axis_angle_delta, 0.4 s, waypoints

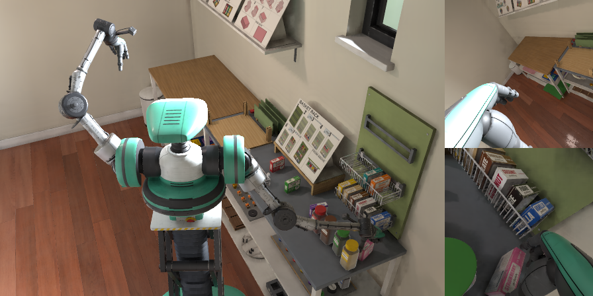R -27 -786 80, 0 0 -100, 68 -73 0, 66, tips 15 -10 124, 15 100 126, 6 43 74, -10 40 66, -22 39 60. L 393 267 793, 0 0 -100, -100 0 0, 96, tips 15 12 123, 21 -106 124, 4 -106 125, -13 -107 122, -28 -104 102. Base. Camera -1250 -210 1543, 80 3 -60, 1 -100 -4

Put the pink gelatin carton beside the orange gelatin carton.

right position: 0.0 0.1 -0.7; rotation: -0.96 0.19 -0.22 0.1; gripper: 6.7; thumb: 0.0 -0.1 -0.1; index: 0.0 0.4 -0.1; middle: 0.0 0.0 0.0; ring: 0.0 0.0 -0.1; little: 0.0 0.0 0.0
left position: 0.0 0.0 0.0
base: 0.0 0.0 0.0
